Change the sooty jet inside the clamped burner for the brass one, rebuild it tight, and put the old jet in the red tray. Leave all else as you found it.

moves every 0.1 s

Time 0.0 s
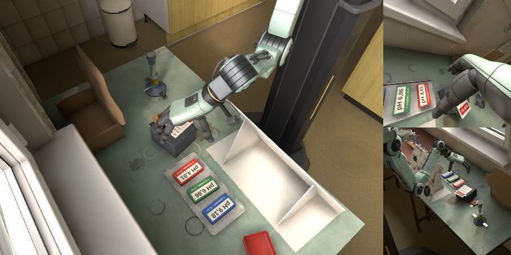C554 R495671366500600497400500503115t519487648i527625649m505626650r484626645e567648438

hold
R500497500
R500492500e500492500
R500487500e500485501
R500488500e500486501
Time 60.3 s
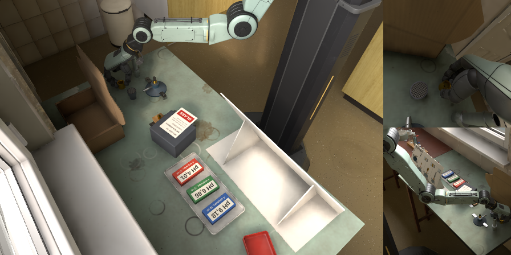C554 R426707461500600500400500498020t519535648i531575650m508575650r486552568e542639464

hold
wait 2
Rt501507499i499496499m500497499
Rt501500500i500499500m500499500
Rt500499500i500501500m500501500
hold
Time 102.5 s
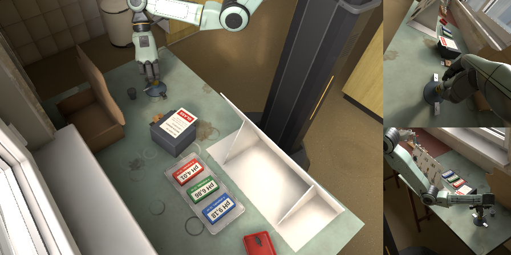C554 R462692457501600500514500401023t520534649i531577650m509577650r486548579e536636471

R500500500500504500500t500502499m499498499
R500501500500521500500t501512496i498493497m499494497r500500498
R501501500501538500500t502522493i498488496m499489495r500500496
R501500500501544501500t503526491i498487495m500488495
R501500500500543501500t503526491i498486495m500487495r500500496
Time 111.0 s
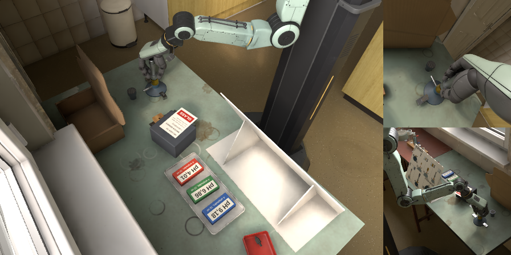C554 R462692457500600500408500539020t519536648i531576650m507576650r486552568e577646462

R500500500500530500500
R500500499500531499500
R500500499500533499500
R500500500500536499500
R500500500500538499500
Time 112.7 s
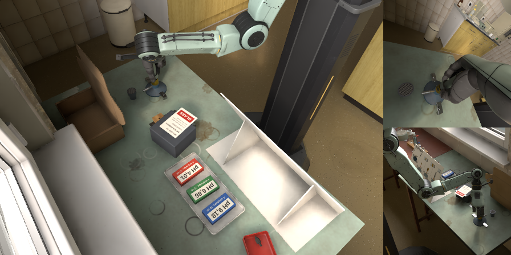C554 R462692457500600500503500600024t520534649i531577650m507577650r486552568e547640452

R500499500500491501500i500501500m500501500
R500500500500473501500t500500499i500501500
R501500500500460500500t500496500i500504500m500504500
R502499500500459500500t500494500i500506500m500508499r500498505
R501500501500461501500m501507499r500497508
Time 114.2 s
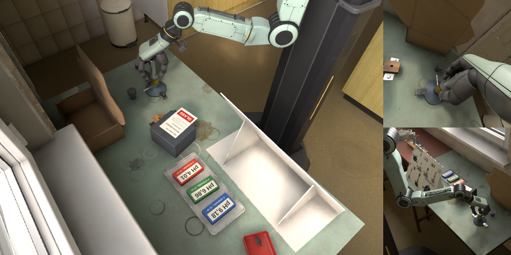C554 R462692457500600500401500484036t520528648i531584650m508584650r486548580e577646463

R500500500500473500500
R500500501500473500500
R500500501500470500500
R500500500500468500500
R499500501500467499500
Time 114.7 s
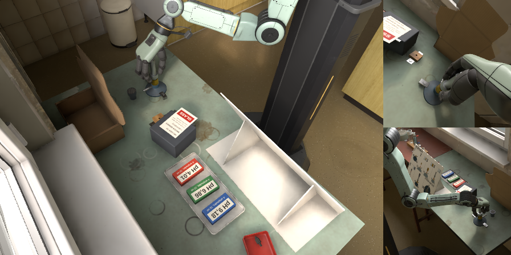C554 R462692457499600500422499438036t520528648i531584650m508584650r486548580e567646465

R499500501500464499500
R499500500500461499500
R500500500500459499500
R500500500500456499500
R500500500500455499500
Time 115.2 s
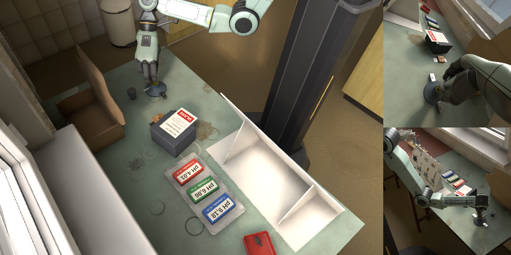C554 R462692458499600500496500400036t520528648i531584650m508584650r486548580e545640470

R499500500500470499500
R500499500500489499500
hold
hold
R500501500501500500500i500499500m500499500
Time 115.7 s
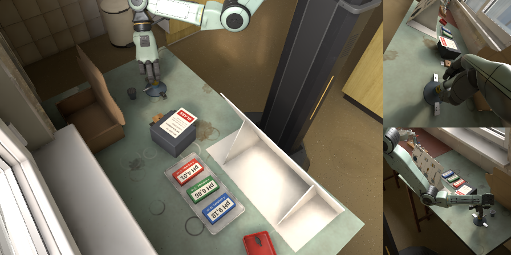C554 R462692458500600499514499401036t520528648i531584650m508584650r486548580e537636471

Rt500503500i500496500m500496500
R499501500501500499500t500506500i500492500m500493500
Rt500509500i500490500m500490500
Rt499509500i500495500m500495500
R501500500500503500500t500502499i499498499m500499499
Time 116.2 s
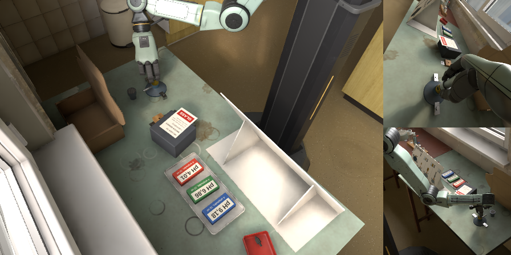C554 R462692457500600501513501401024t520534649i532577651m508577651r486548580e537636471

R501501500500520500500t501512496i498493497m499494497r500500497
R500501500500538500500t503522492i498488496m499489495r500500496
R501500500500544501500t503525492i498487496m499488495
R501500500500543501500t503525492i498486496m500488495r500500497
R500500500500541501500r500500497
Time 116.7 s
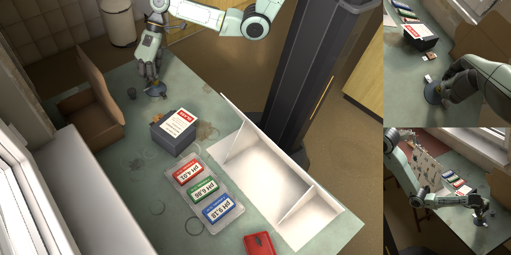C554 R462693458501600500446501416021t518536648i531576650m508576649r487548575e555643468

R500500500501538501500r500500497
R501499500501535501500t505525492r500501497
R501500500500533501500r500501497
R500500500500530501500
R500499499501528501500r500501497
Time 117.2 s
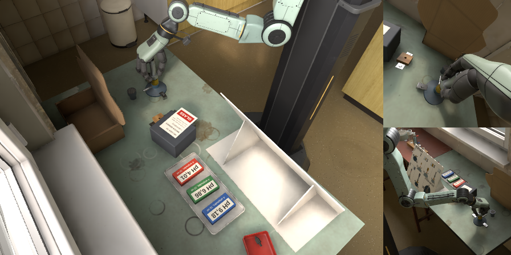C554 R462693458500600500406500465021t519536648i531576650m508576649r486549570e572646464

R500500499501528500500
R500500499500528500500
R500500499500527501500r500502499
R500500499501527501500
R500500499501527500500
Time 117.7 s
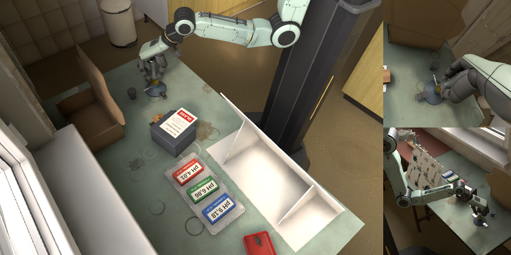C554 R462693457500600501402500518021t519536648i531576650m508576649r486552568e578646462

R500500500500528500500
R500500500500529500500
R500500499500530500500
R499500499500531499500
R499500500500533499500
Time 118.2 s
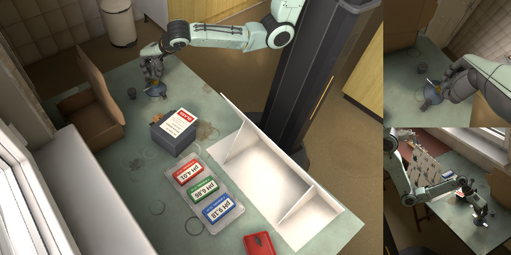C554 R462693457500600500427500569021t519536648i531576650m508576649r486552568e572646460

R499500500501535500500
R499500499501537500500
R499500500500541499500
R499500500500544499500
R499500500500536499500t506526492m499489496
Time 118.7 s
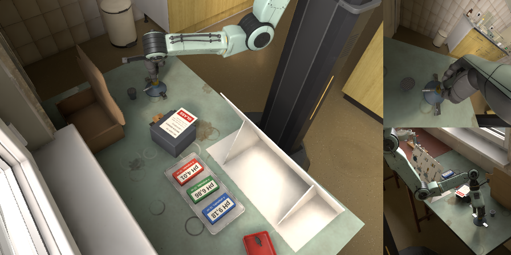C554 R462693457499600501488499599021t519536648i531575650m508576649r486552568e552642453

R499500500500518499500
hold
hold
hold
R499499501499499499500t503514496i498492498m500494498
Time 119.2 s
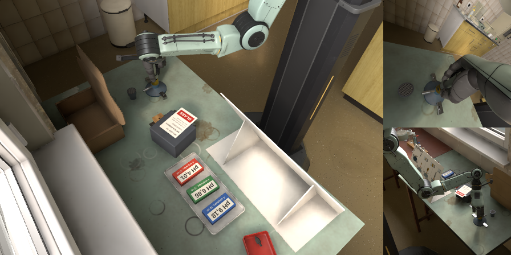C554 R462693457500600501504499600021t519536648i531576650m507575649r486552568e547640452

R499499501498499499500t500501500i500499500m500499500
Rt500499500i500501500m500501500
R500499500499497499500
R500500500500481499500i500501500m500501500
R500500500500464500500t500500499i500501500m500501500
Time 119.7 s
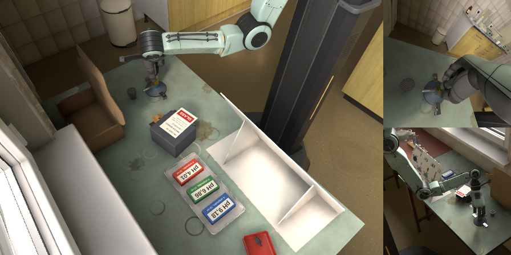C554 R462692457501600500483501599025t520533649i531578650m507578650r486552568e550641453

R501500500499458501500t500496500i500504500m500504500
R502500501499459501500t500494500i500506500m500507499r500498505
R501500501499461501500t500495500r500499506
R500501500500464501500t500498500m501503500r500499506
R500501500500467501500r500499506
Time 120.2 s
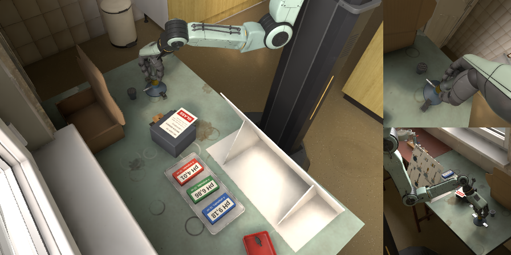C554 R462692457501600500425501566037t519528648i531583650m508585649r486551574e570646460

R501500500499469501500i499501500r500498505
R501500500499470501500r500498504
R500500501499471501500r500499502
R500500501499472500500
R500500500499473500500
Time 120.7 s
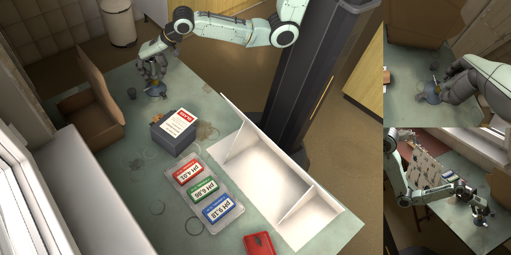C554 R462692457501600500400501509038t519528648i530584650m508585650r487548579e577646462

R500500500499473501500
R500500501500473501500
R500500501500473500500
R500500500499473500500
R500500500499471500500
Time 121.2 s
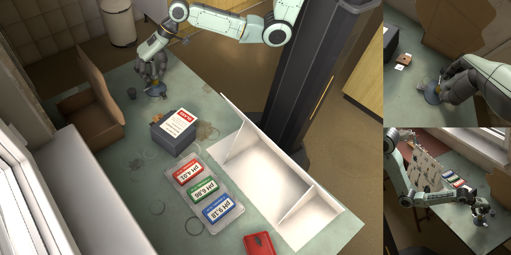C554 R462692457501600499407500462038t519528648i530584650m508585650r487548579e573646463

R500500501500469500500
R500500501500468500500
R500501500500466499500
R499501500500462499500
R499500501499459499500
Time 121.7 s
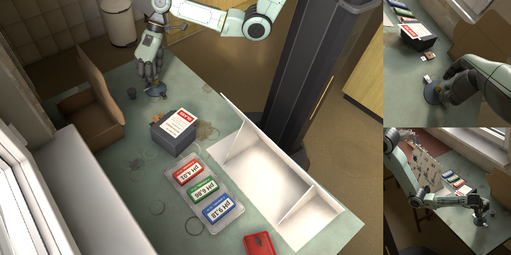C554 R462693458500600500456500410038t519528648i530584650m508585650r487548579e556643468

R499500501499457499500
R500500500500455500500
R500499499500463500500
R500499499500481499500
hold
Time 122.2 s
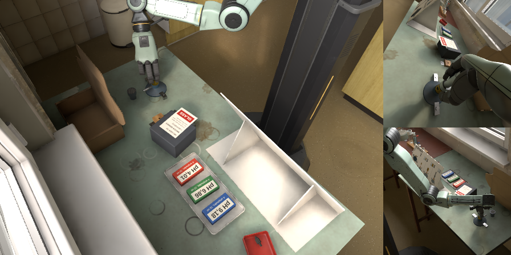C554 R462692458500600499515499401038t519528648i530584650m508585650r487548579e536636471

hold
Rt500501500i500498500m500499500
R500500500501501500500t500504500i500494500m500495500
R501500500t500508500i500491500m500492500
R501500500501501500500t500510500i500494500m500490500
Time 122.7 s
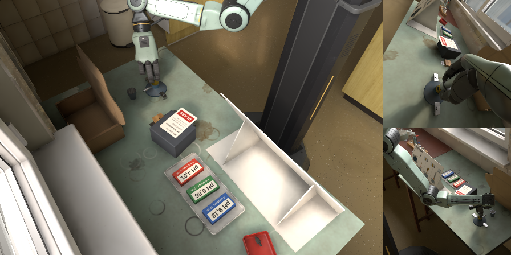C554 R462692458501600500514500401026t520533649i531578651m508579650r487548579e537636471

Rt500508500m500495500
R500500500501503500500t500503499i500495499m500498499
R500501500500520500500t501513496i499490497m499493496r500501497
R501501500500538500500t502523492i498486495m499488494r500500496
R501500501500544501500t503526491i498486495m499488495
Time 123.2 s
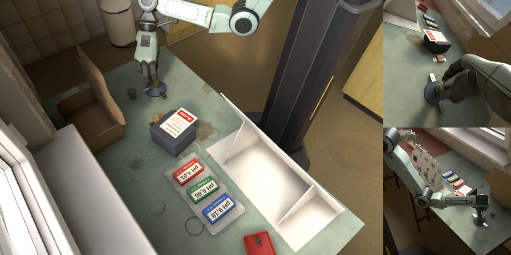C554 R462693458501600501475501403021t518536648i531576650m508576649r487549576e545640470

R501500500500543501500t504526491i498485495m499487495r500500497
R500500500500541501500r500500497
R500500500501538501500t506525491r500500497
R500500500501535501500r500501497
R500500500500533501500r500501497
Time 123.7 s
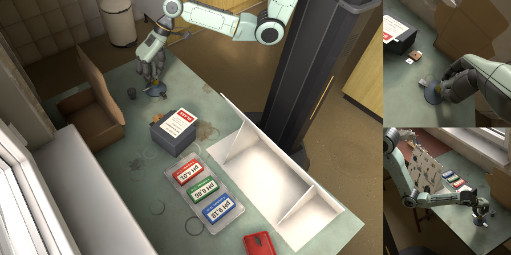C554 R462693457501600500416501445020t519536648i532575650m507576649r487549571e567645465

R501499500500531501500
R501499500501528500500i496485495r500501497
R500500500501527500500
R500500500501528500500
R500499500500528500500m500489496r500501499
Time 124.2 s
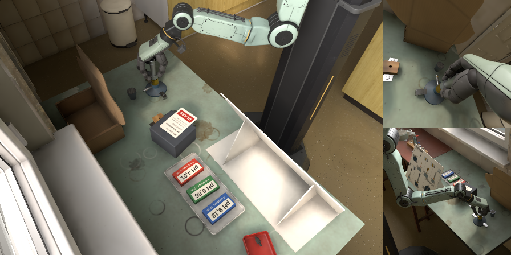C554 R462693457501600500400501498021t519536648i531576650m507575649r486550568e577646463

R500500500500527501500
R500500500501527500500
R500500500501528500500
R500500500500529500500
R500500500500530500500
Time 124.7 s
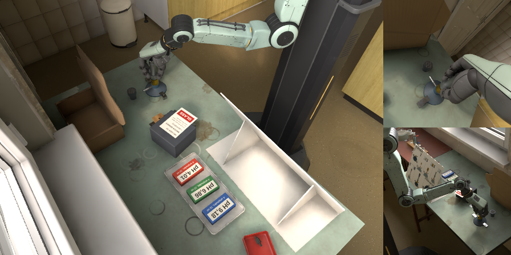C554 R462693457500600500413500550021t519536648i531576650m507575649r486551567e576646462

R500500500500530500500
R500500500500532499500
R500500500500536499500
R500500500501538499500
R500500500501540499500
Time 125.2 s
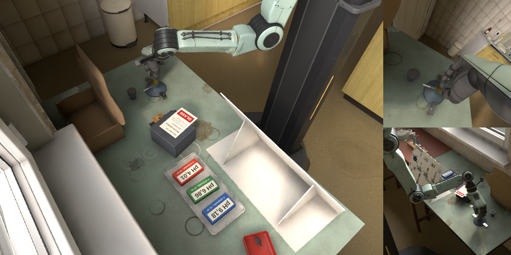C554 R462693457500600500457500590021t520536648i531576650m507575649r486551567e561644456

R500500501500543500500
R500500501500536500500
R500499500500518499500
hold
hold
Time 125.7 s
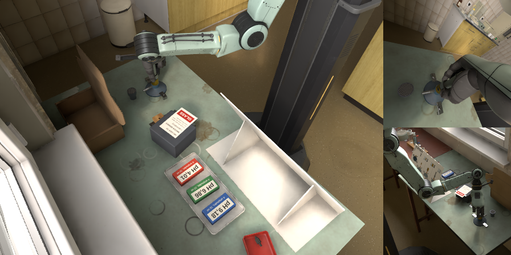C554 R462693457501600501504499600021t520536648i531576650m507575649r486551567e547640452

Rt502521493i498487496m500491496
R500500501499499500500t501508498i499495499m500497499
Rt499500500i500501500m500501500
R500499500500496501500t500499500
R500500500500481501500i500501500m500501500
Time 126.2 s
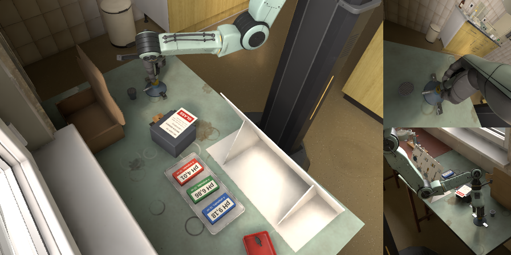C554 R462692457500600500497500600025t519533648i531577650m507577650r486551567e548640452

R501500500500464500500i500501500m500501500
R501499500500458500500t500499500i500503500m500503500
R501500500500460501500t500494500i500507500m500507500r500499503
R500500501499461501500m501507500r500499506
R500500500499464501500t500497500i500503500m501504500r500499506
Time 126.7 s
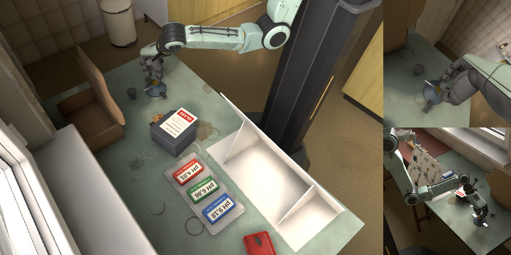C554 R462692457501600500429501571037t520528648i531584650m508584650r487550572e568646459

R500500500500468501500r500499507
R500500500500469501500r500499506
R500500500499470501500r500499505
R500500501499471501500
R500500501500472501500
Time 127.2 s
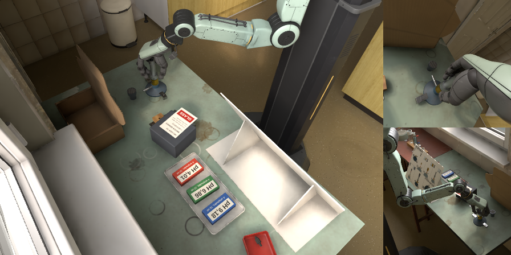C554 R462692457500600500402500520037t520528648i531584650m508584650r487549580e577646462

R500500500500473500500
R500500500499473500500
R500500500499473500500
R500500501500473500500
R500500501500473500500
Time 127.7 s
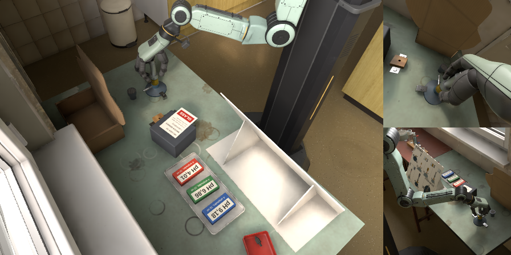C554 R462692458500600500405500468037t520528648i531584650m508584650r487549580e575646463

R500500501500471500500
R500500500500469500500
R499500500500467500500
R499500501500465499500
R499500501500462499500
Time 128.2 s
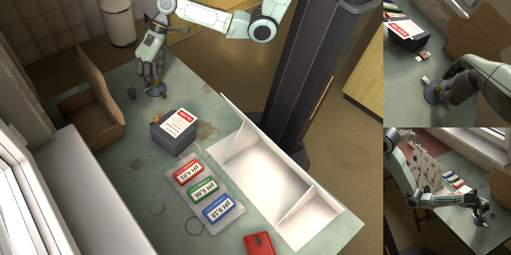C554 R462692458500600500443500418037t520528648i531584650m508584650r487549580e561644467

R500500501500460499500
R500500500500457499500
R499500500500455499500
R499500500500463499500
R500499499500481499500
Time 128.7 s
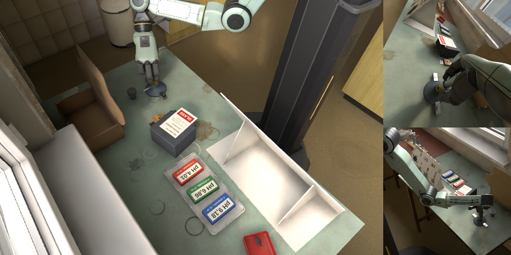C554 R462693458499600499510500400037t520528648i531584650m508584650r487549580e538637471

hold
hold
hold
Rt500502500i500496499m500497500
R499501500t500505500i500492499m500494500
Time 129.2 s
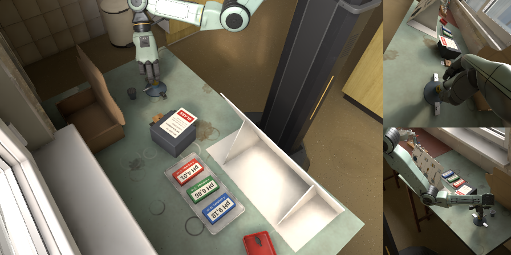C554 R462692458500600500514500401034t520529648i531582650m508582650r487549580e537636471

R500501500t500509500i500490500m500491500
Rt500510500i500490500m500490500
Rt500510500i500502500m500499500
R500501501t501512496i498494497m500495497r500500498
Rt503528489i497486494m499487493r500500496
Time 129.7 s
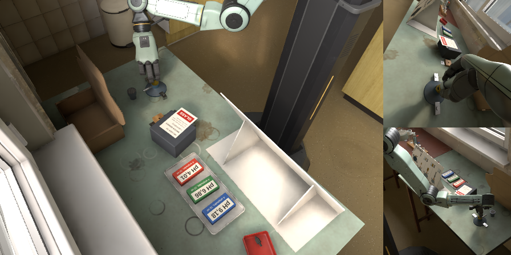C554 R462693458500600500514500401022t520536648i531577650m508577650r487549578e537636471

R500501500501504499500t504537482i497478492m499480490
R500500500501520500500t504536484m499481491r500500496
R500500499500538501500t505537484i497478492m499480491r500500497
R501500500500544501500i496479493m499480492r500500497
R501500500500543500500r500501497
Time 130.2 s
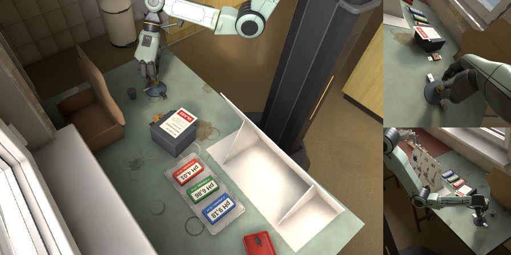C554 R462693458501600500460501409020t519537648i532575649m507576649r487549573e550642469

R500500500500541500500
R500500500501538501500r500501497
R500500500501535501500
R500500500501533501500r500501497
R500500500501531501500
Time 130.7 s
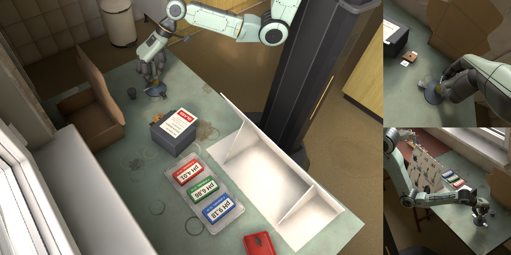C554 R462693457501600500410501456020t519536648i531575650m508576649r487551568e570646464

R500500500500529500500
R500500500500527500500
R500500500501527500500
R500500500501527500500
R500500500500527500500
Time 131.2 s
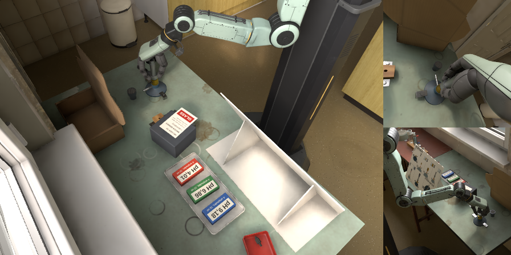C554 R462693457500600500400500507020t519536648i531575650m508575649r487551568e578646462

R500500501500528500500
R500500501500528500500
R500500500501529500500
R500500500501530500500
R500500501500531499500
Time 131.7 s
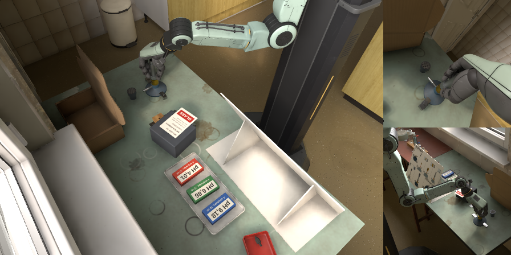C554 R462693457500600500416499555020t519536648i531575650m508575649r487551568e574646461

R500500501500533499500
R500501500500535499500
R500501500500538500500
R500501501500541499500
R500501501500543499500t508538483r500501500
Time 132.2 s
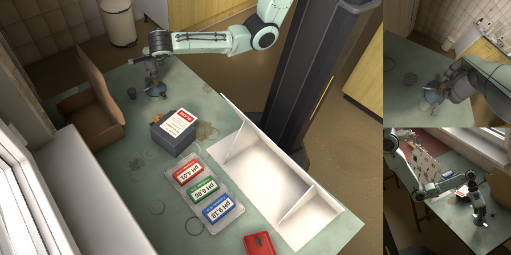C554 R462693457500600500471500596019t516536648i531574649m508576650r487551568e557643455

R501500501500536499500
R502500501500518499500t512539483
hold
Rt517539483i496484493m499479490
hold
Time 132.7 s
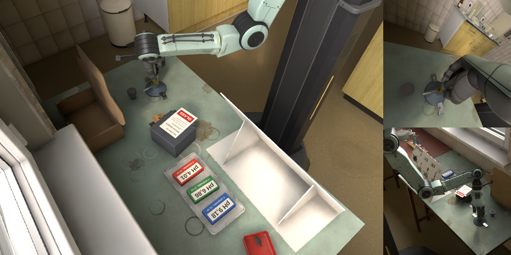C554 R461693457500600501503499600019t512536647i531572649m509577650r487552568e547640452

R501499500500500500500
Rt518539483
hold
hold
R501500500500500500500t519540482
hold
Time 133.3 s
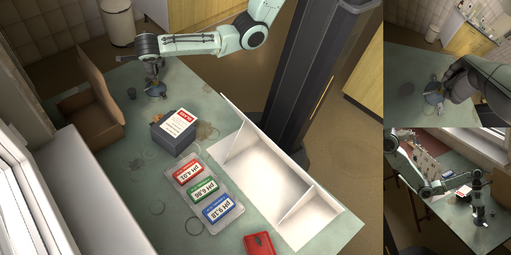C554 R461693457500600502502498600019t513536647i531572649m509577650r487552568e547640452

Rt520540482m497478489
hold
Rt516530489i497487495m499483492
R502500501499502500500t506511498i499495499m502494498
R502500501499503499500t500499500i500501500m502500500
